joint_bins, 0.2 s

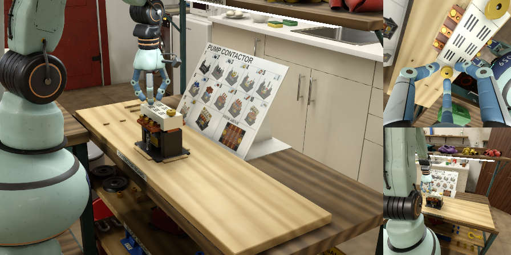R joints -15 4 131 -3 38 -165, 321 87 170, 1 0 -100, -100 -5 -1, 36, tips 0 -26 147, 22 12 146, -23 13 147. Torso joints 283. Base. Camera -238 -1069 589, 48 79 -37, 86 -52 0

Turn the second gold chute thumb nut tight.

128 128 128 128 128 129 53 128 133 128 125 126 129 132 126 128 128 128 128 128
